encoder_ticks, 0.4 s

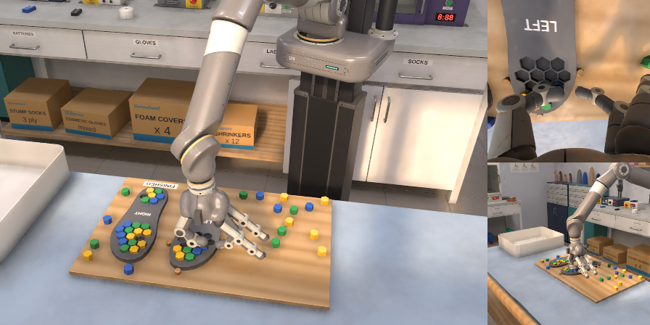R joints 2 64 5 78 -11 46 -125, 685 32 37, -3 9 -100, -37 92 9, 17, tips 0 -19 154, 30 125 157, 0 21 161, -30 124 158. Torso joints 882. Base. Camera 1385 535 862, -71 -42 -56, -52 86 1
2076,2780,2103,2939,1923,2570,626,17,0,-19,154,30,125,157,0,21,161,-30,124,158,882,0,0,2048

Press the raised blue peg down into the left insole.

2080,2779,2107,2940,1922,2577,621,32,0,-32,162,30,125,157,0,24,160,-30,125,157,881,0,0,2048
